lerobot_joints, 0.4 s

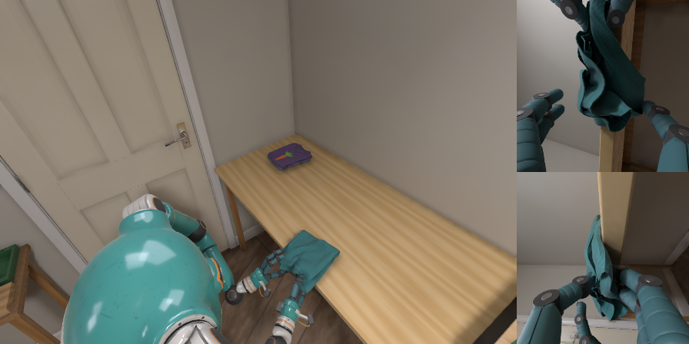R joints 44 48 -79 111 -81 -56 -64, 439 -47 760, 85 53 7, 8 1 -100, 2, tips 0 -13 143, 12 6 144, -12 6 145. L joints 45 32 -85 93 -86 -87 113, 441 58 749, 94 -16 31, 31 1 -95, 106, tips 0 62 146, 12 -61 147, -12 -61 147. Torso joints 408. Base. Camera 113 -489 1654, 36 72 -59, 85 -52 -12
{"right_j1.pos": 44.1, "right_j2.pos": 48.1, "right_j3.pos": -78.9, "right_j4.pos": 111.2, "right_j5.pos": -81.1, "right_j6.pos": -56.1, "right_j7.pos": -64.1, "right_grip.pos": 1, "right_thumb_x.pos": 0.0, "right_thumb_y.pos": -13.3, "right_thumb_z.pos": 143.2, "right_index_x.pos": 11.5, "right_index_y.pos": 5.6, "right_index_z.pos": 144.4, "right_middle_x.pos": -11.5, "right_middle_y.pos": 5.5, "right_middle_z.pos": 144.6, "left_j1.pos": 45.4, "left_j2.pos": 31.6, "left_j3.pos": -85.1, "left_j4.pos": 93.3, "left_j5.pos": -86.3, "left_j6.pos": -86.7, "left_j7.pos": 113.1, "left_grip.pos": 84, "left_thumb_x.pos": 0.0, "left_thumb_y.pos": 62.0, "left_thumb_z.pos": 145.8, "left_index_x.pos": 11.5, "left_index_y.pos": -60.6, "left_index_z.pos": 146.5, "left_middle_x.pos": -11.5, "left_middle_y.pos": -60.7, "left_middle_z.pos": 146.7, "t1.pos": 407.7, "forward.pos": 0.0, "left.pos": 0.0, "turn_left.pos": 0.0}

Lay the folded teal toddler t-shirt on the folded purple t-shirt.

{"right_j1.pos": 44.1, "right_j2.pos": 48.0, "right_j3.pos": -78.9, "right_j4.pos": 111.2, "right_j5.pos": -81.1, "right_j6.pos": -56.1, "right_j7.pos": -64.1, "right_grip.pos": 0, "right_thumb_x.pos": 0.0, "right_thumb_y.pos": 5.8, "right_thumb_z.pos": 133.8, "right_index_x.pos": 11.5, "right_index_y.pos": -10.2, "right_index_z.pos": 136.4, "right_middle_x.pos": -11.5, "right_middle_y.pos": -10.5, "right_middle_z.pos": 136.4, "left_j1.pos": 45.2, "left_j2.pos": 32.4, "left_j3.pos": -84.9, "left_j4.pos": 95.4, "left_j5.pos": -86.3, "left_j6.pos": -86.7, "left_j7.pos": 111.8, "left_grip.pos": 65, "left_thumb_x.pos": 0.0, "left_thumb_y.pos": 50.8, "left_thumb_z.pos": 145.8, "left_index_x.pos": 11.5, "left_index_y.pos": -46.5, "left_index_z.pos": 146.5, "left_middle_x.pos": -11.5, "left_middle_y.pos": -46.9, "left_middle_z.pos": 146.7, "t1.pos": 407.7, "forward.pos": 0.1, "left.pos": 0.0, "turn_left.pos": 0.0}
